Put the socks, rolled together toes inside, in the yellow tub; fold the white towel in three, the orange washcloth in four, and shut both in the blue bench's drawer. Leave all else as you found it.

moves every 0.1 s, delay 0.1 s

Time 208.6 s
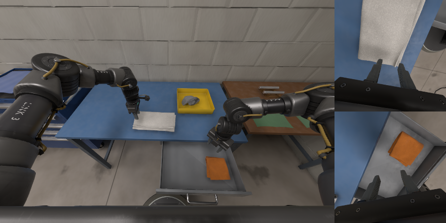C548 R563651321500600501562501421052e620557313 L450644371500600499499499400040e416544329 E500548

R450492535500517500500e448492527
R450495536501517500500e449498522
R448495538501517500500
R449495537500516501500
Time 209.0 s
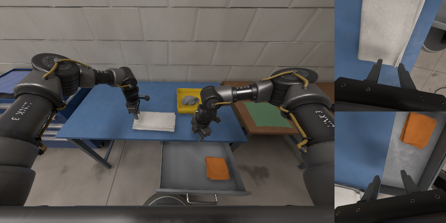C548 R541648336500600500539500408052e598553325 L450644371500600500499500400040e416545329 E500548

R451496536500516501500e448500512
R450496537501517500500e441493510
R450495538501516500500e438492506
R449494538501516500500
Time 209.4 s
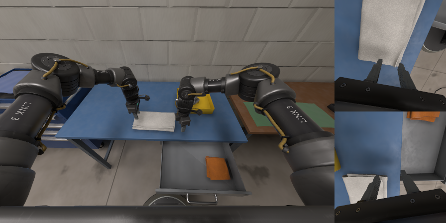C548 R519645352500600500515500401052e573552331 L450643371500600500499500400040e416544329 E500548

R453495534501515500500
R471498520501510500500
R491499508
hold
